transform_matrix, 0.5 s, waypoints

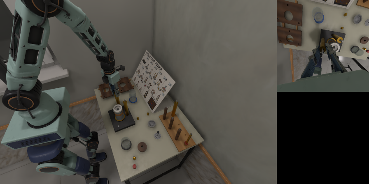R 356 175 210, 2 0 -100, 58 -82 1, 24. Base. Camera 391 -444 874, 12 66 -74, 97 -23 -4
matrix: 0.817 0.576 0.018 0.356 0.576 -0.817 0.004 0.175 0.017 0.007 -1.000 0.210; gripper: 0.024
base: 0.000 0.000 0.000

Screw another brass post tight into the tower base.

matrix: 0.668 0.744 0.007 0.308 0.744 -0.668 0.005 0.165 0.008 0.001 -1.000 0.193; gripper: 0.001
